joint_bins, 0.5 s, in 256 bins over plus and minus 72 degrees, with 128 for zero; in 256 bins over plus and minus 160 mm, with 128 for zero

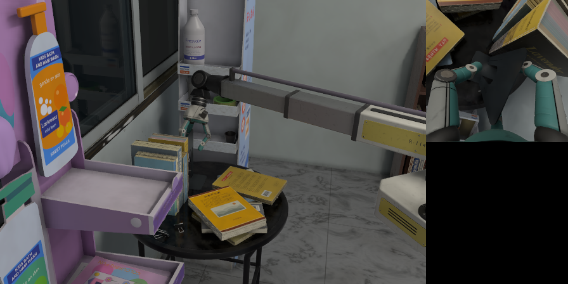R joints -31 217 247 29 -98 -23, 738 546 156, -36 35 -86, 58 81 8, 60, tips 0 -38 147, 32 19 146, -33 19 146. Torso joints 589. Camera -711 1054 915, 83 -34 -44, -38 -93 1

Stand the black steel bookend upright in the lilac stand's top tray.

128 128 128 128 128 128 77 128 139 129 123 125 129 133 124 130 128
